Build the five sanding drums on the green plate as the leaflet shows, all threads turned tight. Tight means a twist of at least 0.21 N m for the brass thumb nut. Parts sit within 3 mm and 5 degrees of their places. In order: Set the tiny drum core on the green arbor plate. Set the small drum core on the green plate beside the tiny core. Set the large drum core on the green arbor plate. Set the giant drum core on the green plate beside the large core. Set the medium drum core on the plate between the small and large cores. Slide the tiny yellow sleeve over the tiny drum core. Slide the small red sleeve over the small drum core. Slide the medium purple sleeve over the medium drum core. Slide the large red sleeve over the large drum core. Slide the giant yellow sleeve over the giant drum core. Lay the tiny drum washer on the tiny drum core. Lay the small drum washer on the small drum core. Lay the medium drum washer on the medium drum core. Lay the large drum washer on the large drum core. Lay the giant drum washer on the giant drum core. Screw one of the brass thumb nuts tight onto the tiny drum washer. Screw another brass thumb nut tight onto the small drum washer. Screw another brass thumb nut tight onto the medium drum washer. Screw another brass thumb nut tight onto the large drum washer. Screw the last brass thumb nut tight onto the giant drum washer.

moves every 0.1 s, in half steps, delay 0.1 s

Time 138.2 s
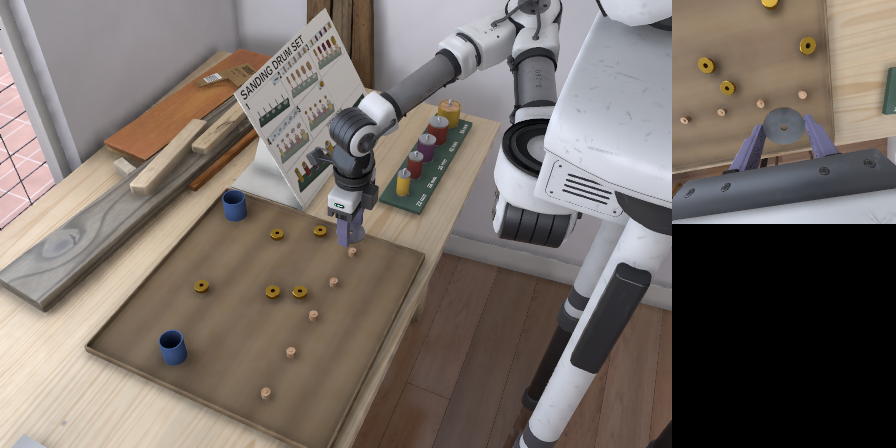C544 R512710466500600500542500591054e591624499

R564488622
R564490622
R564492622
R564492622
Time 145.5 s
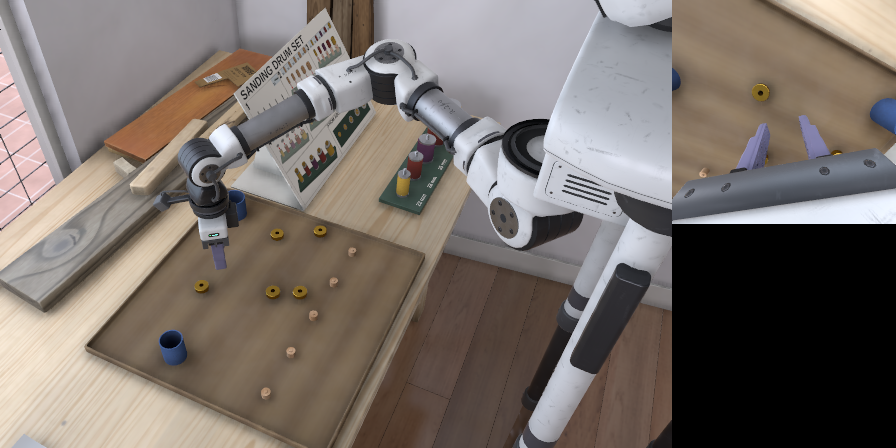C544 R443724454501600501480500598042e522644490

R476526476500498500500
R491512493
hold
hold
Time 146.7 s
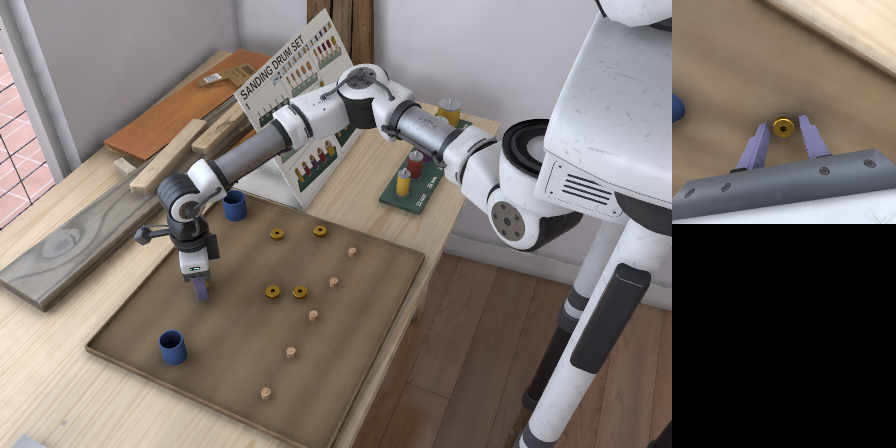C544 R436736447501600501478499597035e514651484

R500500500500500500472
hold
R502496501
R505476504
R514454511500496500500
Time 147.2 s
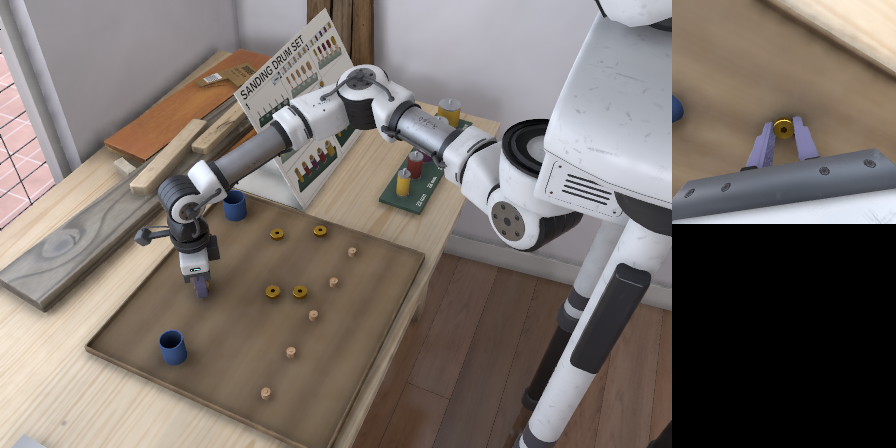C544 R437736447501600501478499597026e514651484

R543438529500480500500e548470536
R576436549500462500500e582466554
R599444565500446500500e607460561
R607454571498436499500
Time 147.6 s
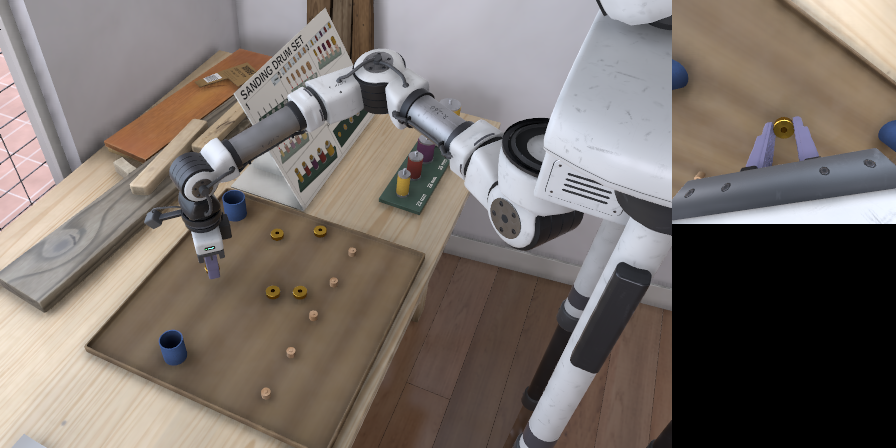C544 R445725453500600501465499594026e523645491

R610462574498428499500
R610466574498420499500
R613470573500414500500
R614474575500410500500
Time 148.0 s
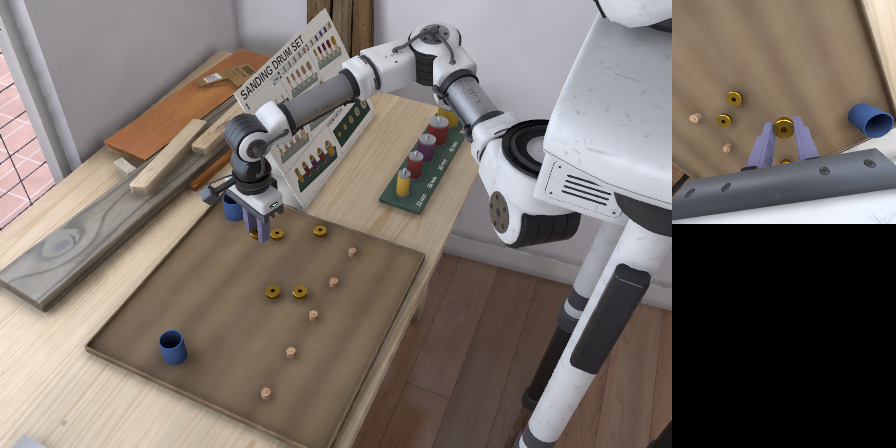C544 R469716469500600500420500560026e555638503

R614478575501410498500
R613480576500408497500
R612482575500408497500
R613484576500408500500
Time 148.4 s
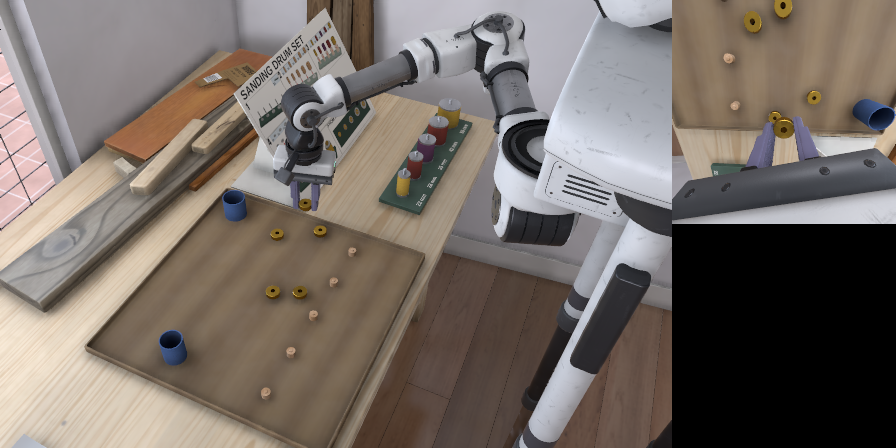C544 R492711484500600500400500501026e582636503

R614488575500410500500
R614490575500414500500
R613494576501422498500
R613498576501428498500
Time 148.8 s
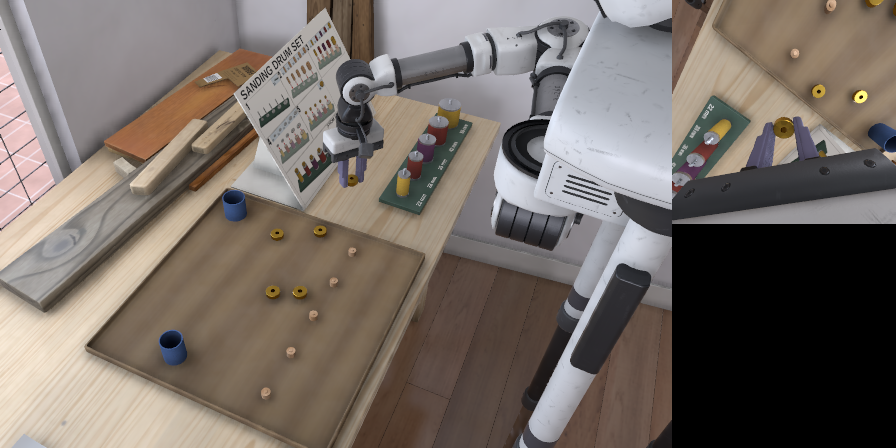C544 R516709499500600500418500443026e608636496

R608506572501438498500
R599514565500450500500
R571524548500468500500
R542528528500482500500
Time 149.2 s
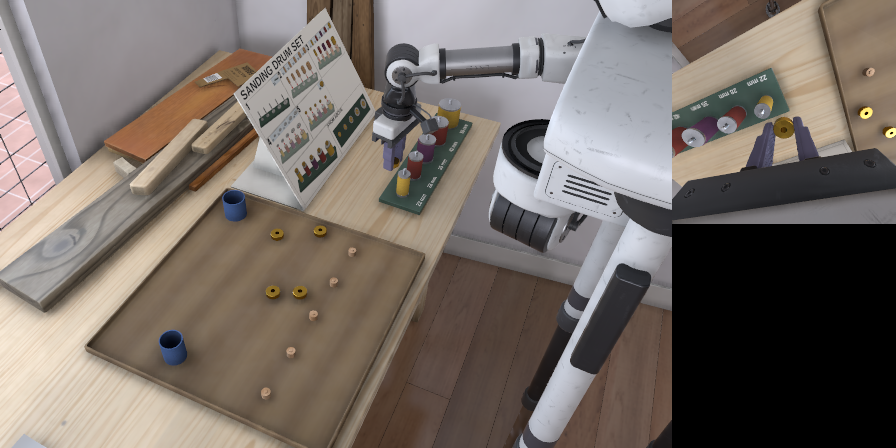C544 R535710512500600500444500417026e621638489

R515520510
R505508504501498498500
hold
hold
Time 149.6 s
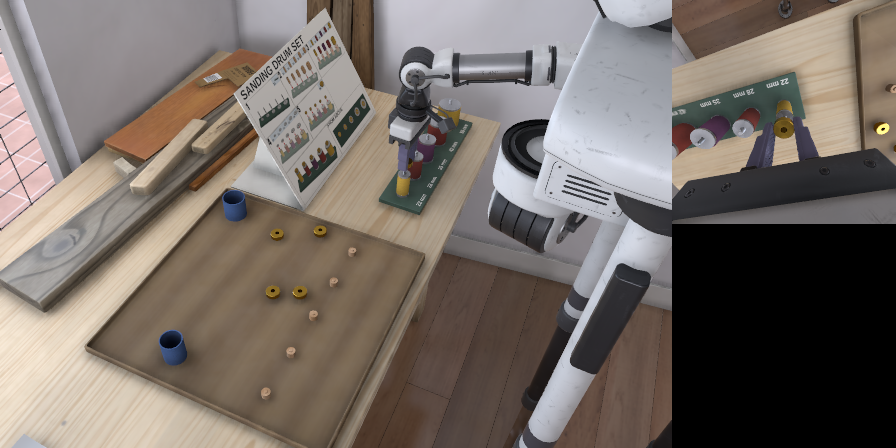C544 R541714516500600500450500413026e625640487

R497504500
R497508500
R497512500
R500516500
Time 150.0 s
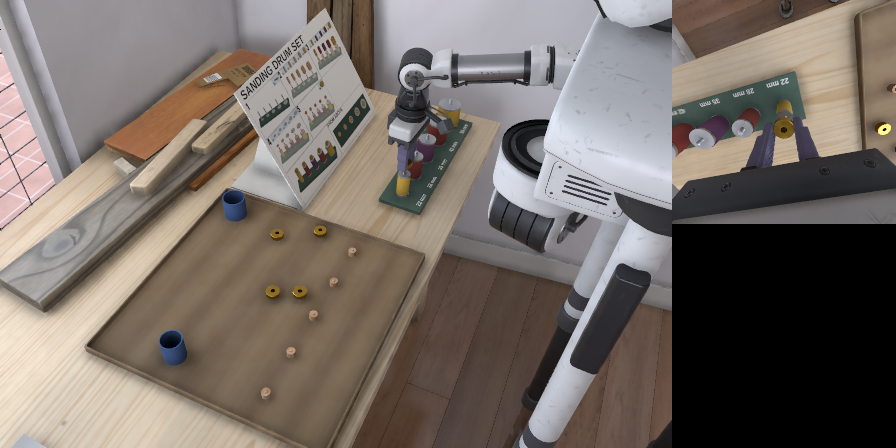C544 R540715516500600500450500413026e624641488

R500516500
R500516500
hold
hold
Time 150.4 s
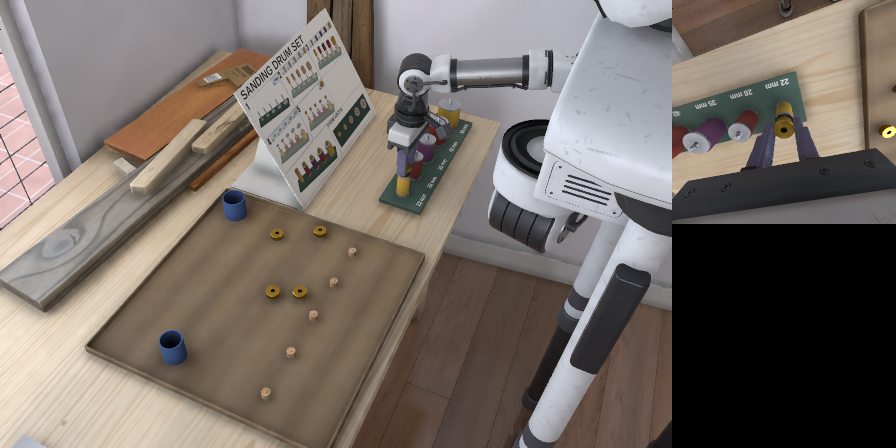C544 R540718516500600500450500413026e624643488

hold
R499500502500550500500
R499500502502598501500
R499500502502624501500e500500500
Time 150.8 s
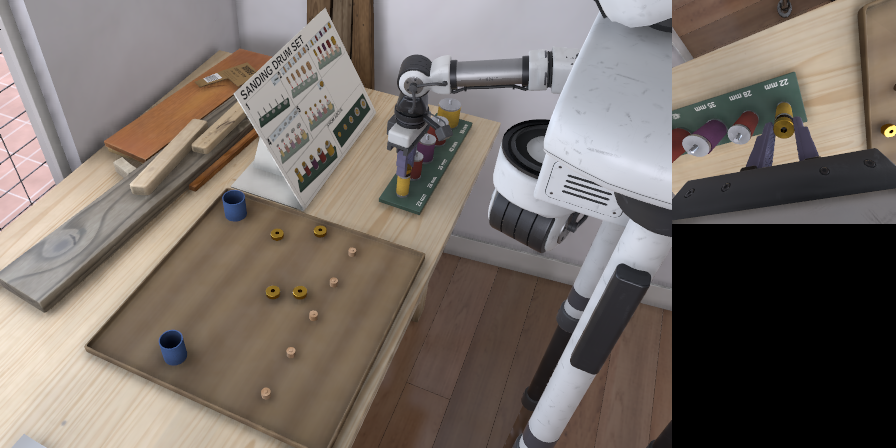C544 R540718516500600500433500426026e624642488

R499500502500626500500
R499500502500626500500
R499500502502626501500
R499500502502626501500
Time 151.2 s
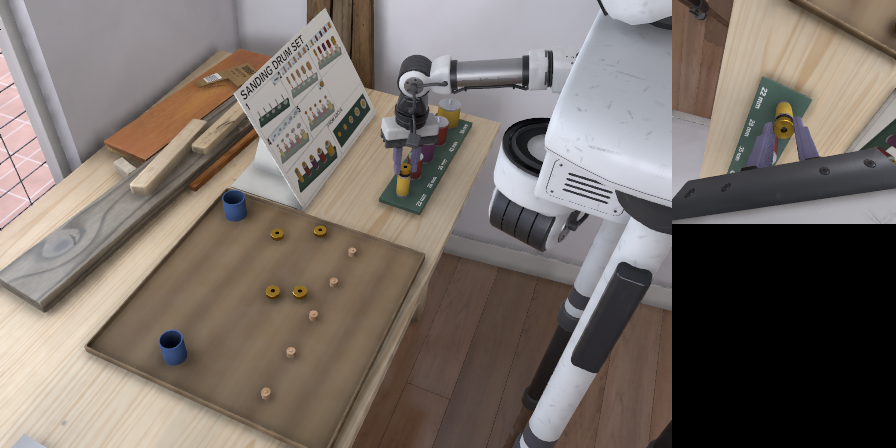C544 R540718516500600500400500504026e624642488

R499500502500626500500e503502500
R499500502500626500500
R499500502502626501500
R499500502502626501500
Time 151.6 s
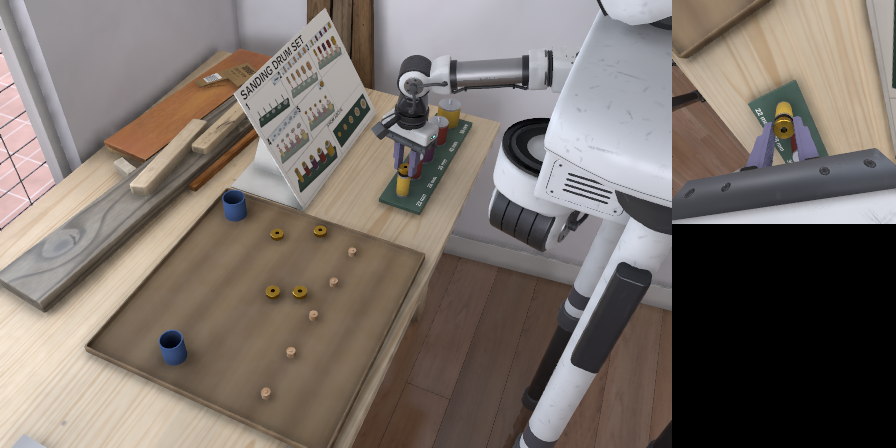C544 R540718516501600500431500572026e624642488

R499500502500626500500
R499500502502626501500
R499500502502626501500e500502500
R499500502500626500500
